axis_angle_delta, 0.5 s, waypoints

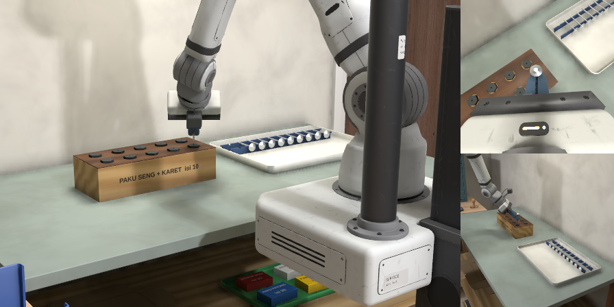R 585 42 115, 60 -37 -71, -53 -85 -1, 2. Base. Camera -813 948 506, 78 -56 -26, -58 -81 0

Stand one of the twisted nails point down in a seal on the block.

position: 0.0 0.0 1.2; gripper: 0.0
base: 0.0 0.0 0.0
